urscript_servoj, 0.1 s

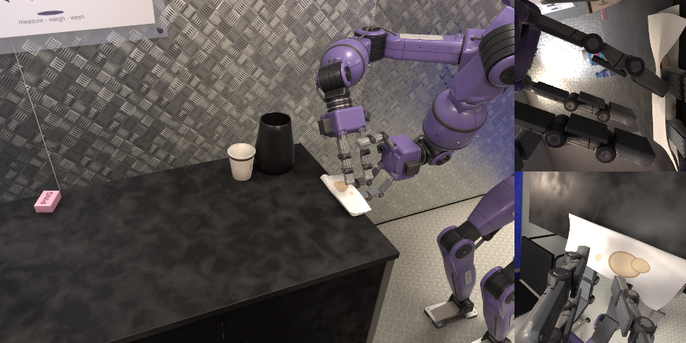R joints 102 68 -61 91 113 -67 42, 651 -58 920, 0 57 -82, 0 -82 -57, 37. L joints 147 21 -138 117 22 -101 -113, 662 -42 952, 100 0 0, 0 0 -100, 128. Torso joints 334. Camera 1194 672 1536, -30 -77 -57, -93 36 1
servoj([1.7814, 1.1833, -1.0720, 1.5950, 1.9658, -1.1765, 0.7370]) # right
rq_move(181) # right
servoj([2.5684, 0.3598, -2.4063, 2.0377, 0.3804, -1.7613, -1.9783]) # left
rq_move(0) # left
set_torso([0.334])

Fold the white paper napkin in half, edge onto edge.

servoj([1.7913, 1.1801, -1.0685, 1.5912, 1.9684, -1.1864, 0.7438]) # right
servoj([2.5676, 0.3596, -2.4061, 2.0366, 0.3797, -1.7628, -1.9767]) # left
